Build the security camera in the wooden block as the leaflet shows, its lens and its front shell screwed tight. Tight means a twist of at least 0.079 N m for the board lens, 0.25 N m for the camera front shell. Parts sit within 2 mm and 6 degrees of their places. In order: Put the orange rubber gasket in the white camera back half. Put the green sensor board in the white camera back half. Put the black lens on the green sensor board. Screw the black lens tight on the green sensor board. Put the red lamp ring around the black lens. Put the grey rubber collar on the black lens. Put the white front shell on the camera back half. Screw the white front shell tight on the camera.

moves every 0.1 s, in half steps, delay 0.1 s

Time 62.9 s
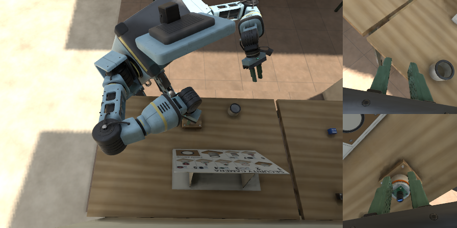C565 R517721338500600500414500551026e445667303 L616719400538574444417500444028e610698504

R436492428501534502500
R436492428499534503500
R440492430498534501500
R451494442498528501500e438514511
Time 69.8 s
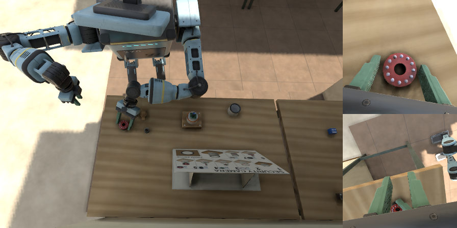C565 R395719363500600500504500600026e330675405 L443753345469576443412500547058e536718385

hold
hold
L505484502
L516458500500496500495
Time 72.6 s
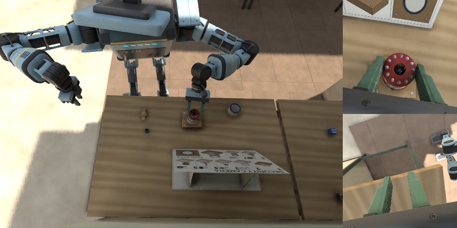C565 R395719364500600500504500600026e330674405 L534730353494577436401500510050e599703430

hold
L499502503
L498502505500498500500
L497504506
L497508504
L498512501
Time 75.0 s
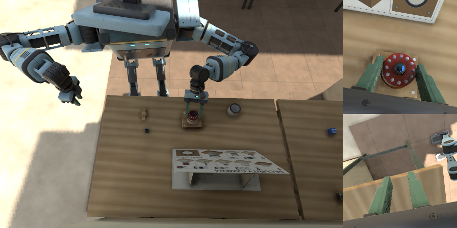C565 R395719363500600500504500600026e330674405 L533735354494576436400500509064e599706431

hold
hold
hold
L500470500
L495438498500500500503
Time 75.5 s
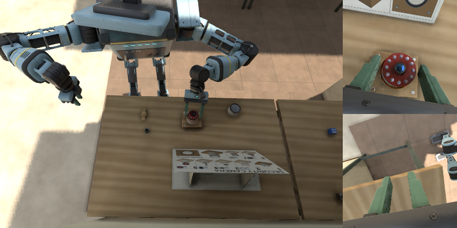C565 R395719363500600500504500600026e330674405 L533733354494577436400500509062e599705430

L476418493500502500500
L452422487503504501493
L429454482502506499500
L412494477500508500497e447498422
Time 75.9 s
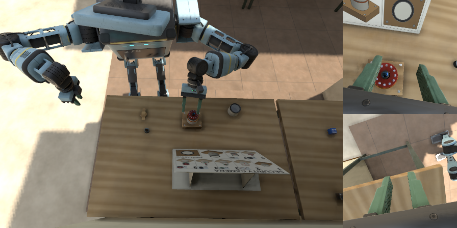C565 R395719364500600500504500600026e330674405 L523718351492577437401500512058e593701418

L405524476500508500500e442510427
L405538476500508500500e436520432
L407546475500506500500e436526439
L407546475498506501496
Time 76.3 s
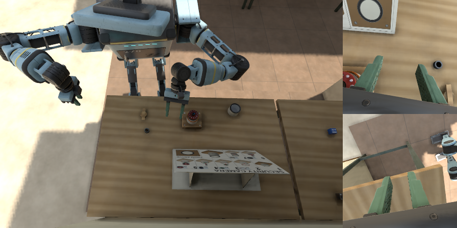C565 R395719363500600500504500600026e330674405 L503726345489577437402500517055e579704403

L406546478500506500500
L409548479500508500500
L413552478501508502500
L422558481501506502500
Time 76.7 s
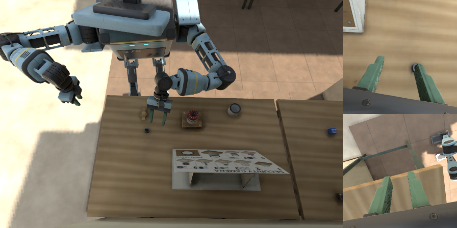C565 R395719363500600500504500600026e330674405 L483736340486578439403500522051e564711393

L440556485498506501500
L461548491498504501503e473520492
L482528496
L495508498500502500495
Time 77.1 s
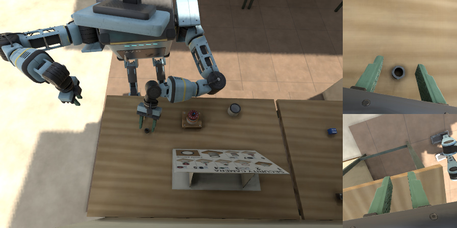C565 R395719363500600500504500600026e330675405 L474746338484577439403500525054e556715390

hold
L502500499500500500500
hold
hold
L501512502500500500491
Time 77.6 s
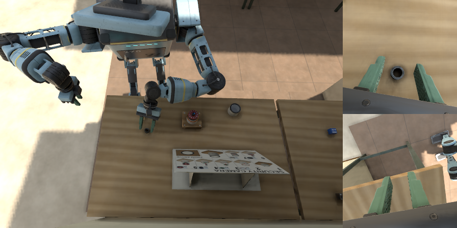C565 R395719363500600500504500600026e330675405 L474746338484577439403500525049e556715391

L500526504498500501488
L500532504
L499526503
L500514500
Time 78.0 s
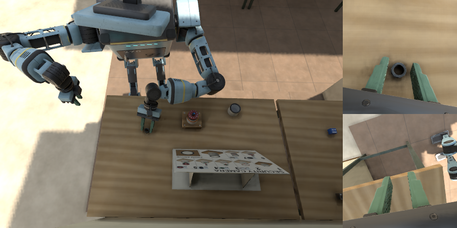C565 R395719363500600500504500600026e330675405 L474752339483577438403500525037e557719392

hold
hold
hold
L500500500499500498484
hold
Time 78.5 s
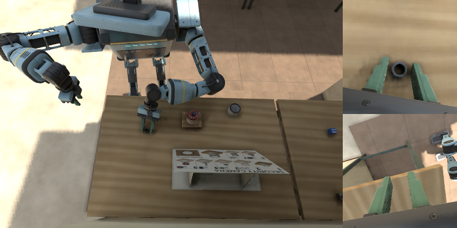C565 R395719363500600500504500600026e330675405 L474753339484577438403500525034e557719392

hold
hold
L504486500
L514458504500498500496
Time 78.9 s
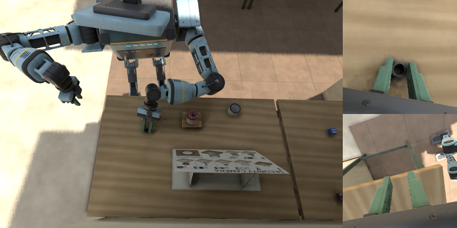C565 R395719363500600500504500600026e330675405 L474752339484577438403500525024e557719392

L531436506500496500500
L550426512502494499500
L568430516502492499500e551458515
L581440520500490500500e563462528
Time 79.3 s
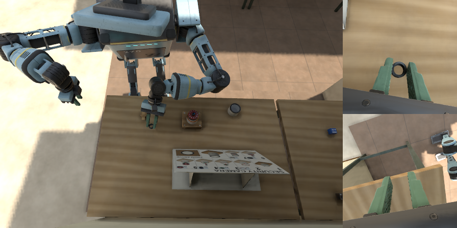C565 R395719363500600500504500600026e330675405 L484737341487577437402500521024e564711393

L588452521500490500500e568470538
L591458521502490499500
L592458523502492499500
L592458523500492500500
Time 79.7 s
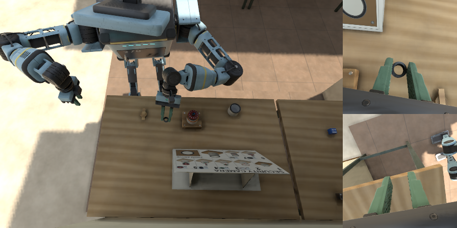C565 R395719363500600500504500600026e330674405 L504727346491577437401500515024e579705403

L592458523500492500500
L592458523502492499500
L587476522502490499500e553476565
L581506520500490500500
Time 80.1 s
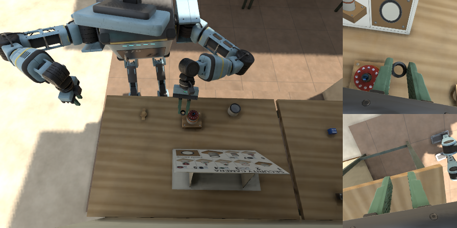C565 R395719364500600500504500600026e330674405 L523719351495577437400500508024e592700417

L565530515500492500500
L539540509
L515532503499498498500
L503516501
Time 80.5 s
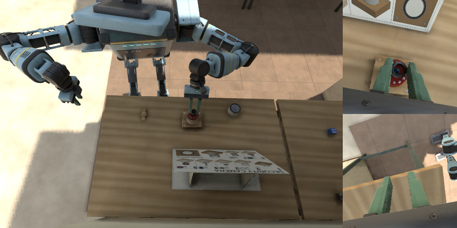C565 R395719364500600500504500600026e330674405 L533726354498577436400500504024e598702427

L500504500500498500500
hold
hold
L501502502
L503504501
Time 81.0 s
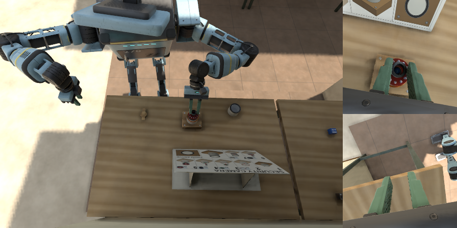C565 R395719363500600500504500600026e330674405 L533726354498577436400500504024e598703427

L503508501
L502510499
L500510500
L500510500
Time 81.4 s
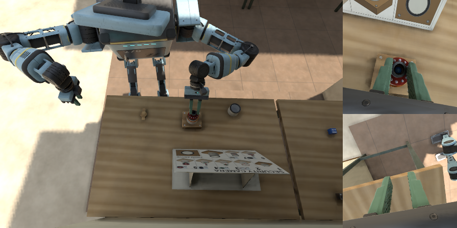C565 R395719364500600500504500600026e330674405 L533728354498577436400500504024e598703428

L500510500
L500510500
L500510500
L500510500
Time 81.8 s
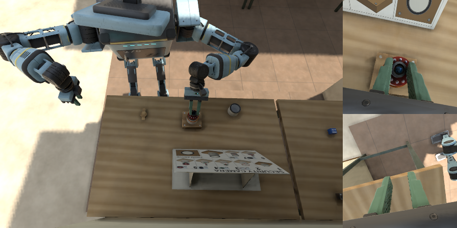C565 R395719363500600500504500600026e330674405 L533730354498577436400500504024e598704428

L500508500
hold
hold
L500500500
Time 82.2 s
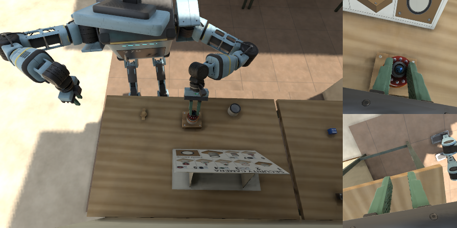C565 R395719364500600500504500600026e330674405 L533730354498576436400500503024e598705429

hold
hold
hold
hold
hold
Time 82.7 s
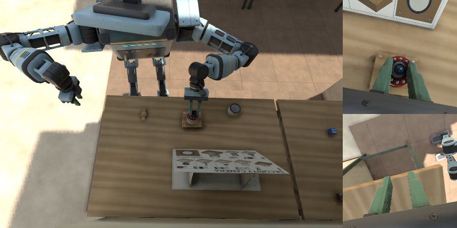C565 R395719364500600500504500600026e330674405 L533730354498577436400500504024e598704428

L500500500500500500514
L500500500500500500512
hold
hold
hold
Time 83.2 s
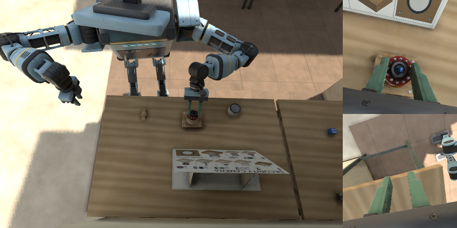C565 R395719363500600500504500600026e330674405 L533730354498577436400500504036e598704428

hold
L505478502503498501500
L514456504506494499508
L526444506512484501500
L540444510517476502507
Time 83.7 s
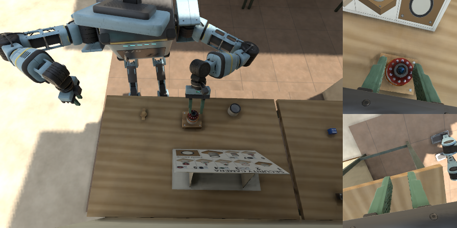C565 R395719364500600500504500600026e330674405 L536723355502580440400500498044e598701427

L552458513522472502500
L559480516522472502507
L566502517520472503500
L569518519521472505506
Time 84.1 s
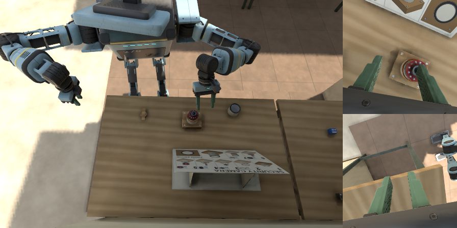C565 R395719363500600500504500600026e330674405 L549717358511588454403500477057e599697428

L571524518522472507500
L573526517522472507506
L574526519520472507500e514494534
L572526520518472508506
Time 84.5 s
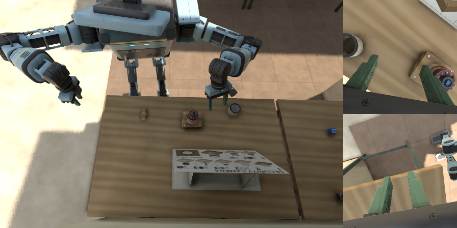C565 R395719363500600500504500600026e330674405 L564723362513595471410500457069e602697435

L572524520518472508500
L569526519519472510507
L561524517517472511500
L553524514516472512500
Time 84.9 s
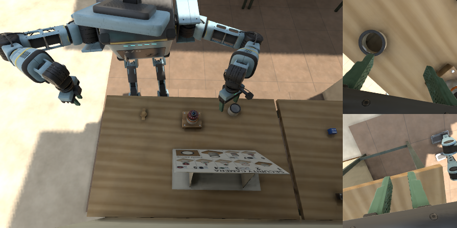C565 R395719363500600500504500600026e330674405 L579728367510599487421500439082e604697441

L553534514514474513500
L556546515514474513500
L545546512512478509500
L527538508508484507504
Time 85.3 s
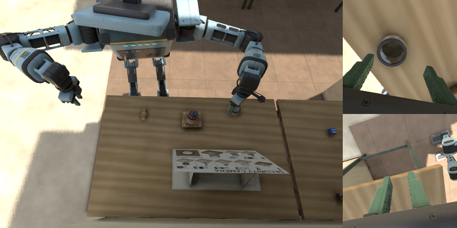C565 R395719364500600500504500600026e330674405 L590737370502600498434500425082e605699444

L512522505505492504500
hold
L500500500500500500497
hold
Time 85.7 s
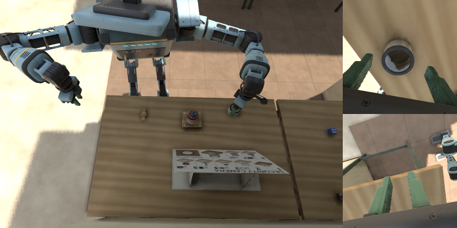C565 R395719364500600500504500600026e330674405 L592740370500600500437500423085e605699445

hold
hold
hold
L499520503500500500491
L497542506498500501488
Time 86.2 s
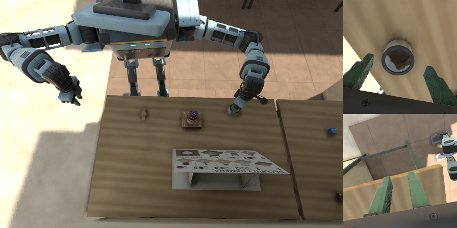C565 R395719363500600500504500600026e330674405 L592741370500600500437500423074e605699445

L499550507
L499542503
L500526500
hold
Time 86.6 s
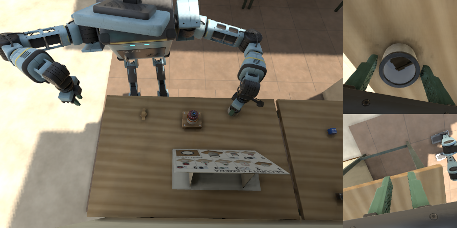C565 R395719363500600500504500600026e330674405 L592750371500600500437500423071e605701447

hold
hold
L500500500500500500481
hold
hold
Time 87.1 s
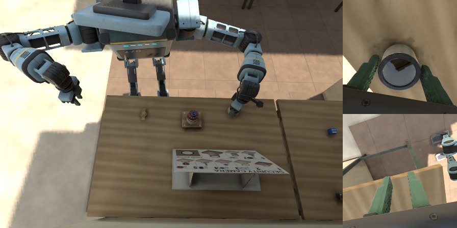C565 R395719363500600500504500600026e330674405 L592750371500600500437500423058e605701447

hold
L496486500500496500500
L487462498500492500500
L473440492500484500500
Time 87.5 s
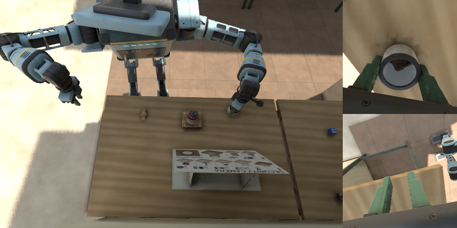C565 R395719363500600500504500600026e330674405 L590746371500600500439499421058e605701446

L455426488500474500500e493482465
L442430486502470499500e490488460
L436444482502468499500e486492453
L431458481500466500500
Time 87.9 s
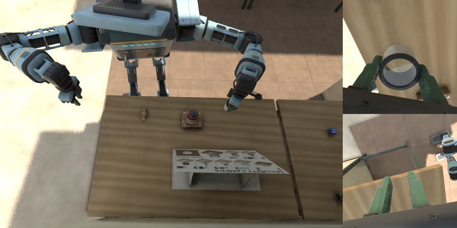C565 R395719363500600500504500600026e330674405 L579732368500600500457500410058e603698438

L421458479500464500500e479488443
L412458477500464500500e476470443
L410458476500464500500e475456445
L412458475500464500500e472444447
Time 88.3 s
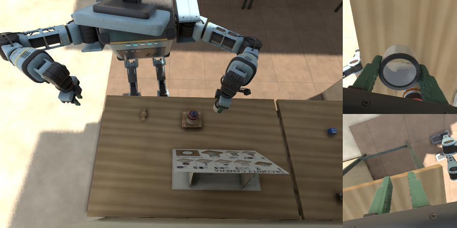C565 R395719363500600500504500600026e330674405 L561723363501600500483500401058e598692426

L412460477500464500500e468440449
L416460479498464501500e465444451
Re500498500 L422470481501464502500e463452456
L433494481501466502500e468466465
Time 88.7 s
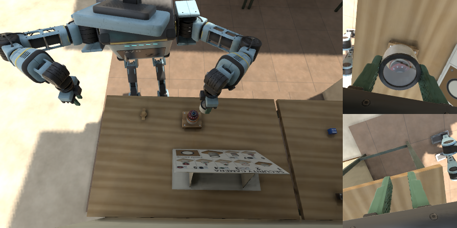C565 R395718363500600500504500600026e330674405 L542715358500600500510500401058e590680415

L444532485500468500500e475494470
L460548490498478501500e483512477
L479546495500490500500e494516489
L495530498500496500500
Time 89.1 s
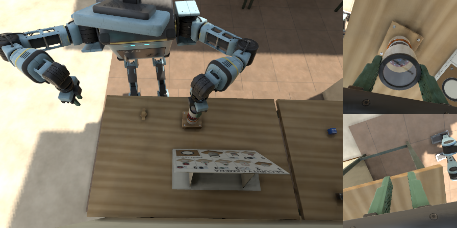C565 R395719363500600500504500600026e330675405 L533723355501600500527500404058e586681410

hold
L500502500
hold
L500500500
L500502500
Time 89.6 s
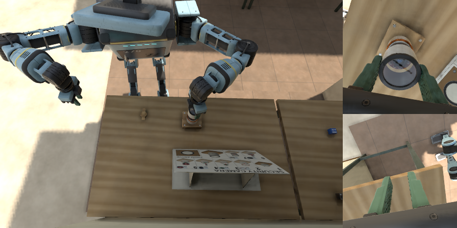C565 R395719363500600500504500600026e330675405 L533725355501600500527500404058e586681410

L500506500
L500510500
L500510500
L500510500
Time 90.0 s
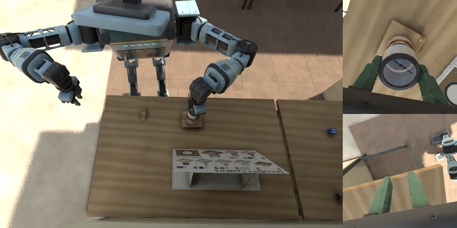C565 R395719363500600500504500600026e330675405 L533727355501600500527500404058e586682410

L500510500
L500510500
L500510500
L500510500
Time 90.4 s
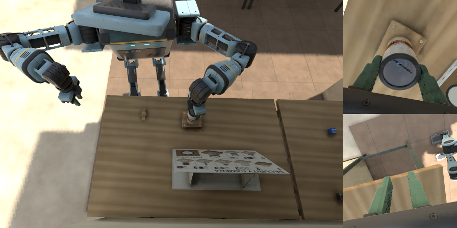C565 R395719363500600500504500600026e330675405 L533729355501600500527500404058e586683410

L500510500
L500508500
L500508500
L500510500
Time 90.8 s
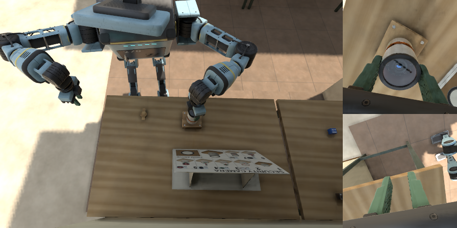C565 R395719363500600500504500600026e330675405 L533731355501600500527500404058e587684410

L500510500
L500510500
L500510500
L499508498
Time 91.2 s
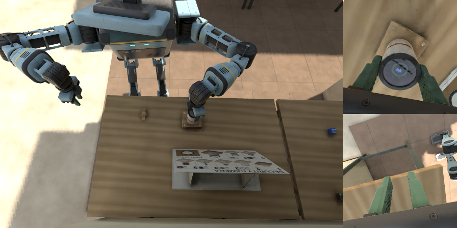C565 R395719364500600500504500600026e330675405 L533733356501600500527500404058e587685410

L500500500
hold
hold
L499500498
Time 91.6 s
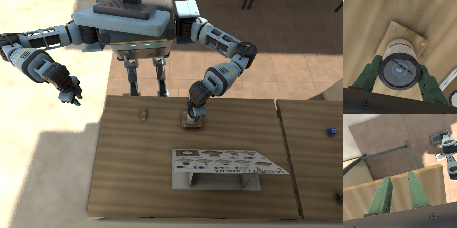C565 R395719364500600500504500600026e330675405 L533733356501600500527500404058e587685410

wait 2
L499500498500506500500
L499500498500538500500
L499500498500576500500
L499502498500598500500
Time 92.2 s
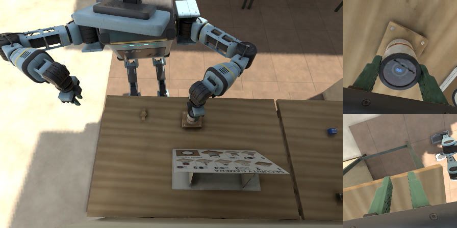C565 R395719364500600500504500600026e330675405 L533733355501600500508500400058e587686410

L499502498501606502500
L500502500501608502500e500502500
L500502500502608499500
L500502500502608499500
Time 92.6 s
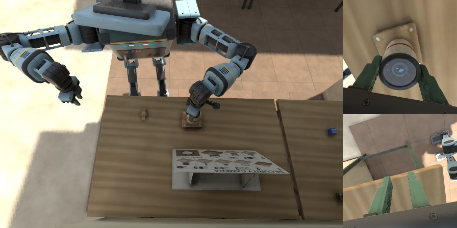C565 R395719364500600500504500600026e330675405 L533733355500600500435500424058e587687410

L500502500502608499500
L500502500502608499500e500498500
L500502500502608499500
L500502500502608499500
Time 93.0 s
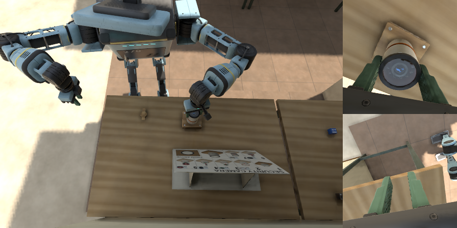C565 R395719364500600500504500600026e330675405 L533733355500600499400500494058e587687410

L500502500502608499500
L500502500501608497500
L500502500501608497500
L502502499501608497500e500498500
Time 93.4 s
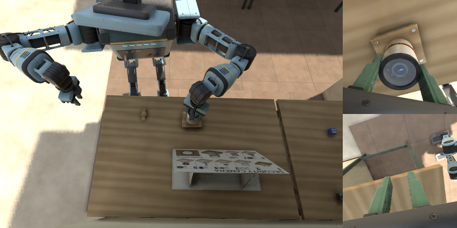C565 R395719364500600500504500600026e330675405 L533733355500600500427500568058e587689409

L502500499501608497500
L502500499499608498500
L502500499500608500500
L502500499500608500500
